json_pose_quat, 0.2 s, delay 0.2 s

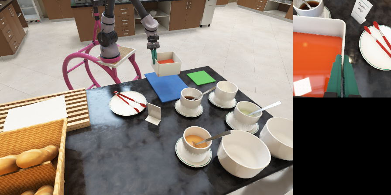R 710 -232 238, 35 -44 -83, -77 -64 2, 3. Camera 1103 -1203 801, -33 69 -65, 90 43 0
{"arm": {"position": [0.710, -0.232, 0.238], "rotation": [0.133, 0.866, -0.405, 0.262], "gripper": 0.003}}

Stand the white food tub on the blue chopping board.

{"arm": {"position": [0.727, -0.185, 0.178], "rotation": [0.110, 0.882, -0.370, 0.272], "gripper": 0.000}}
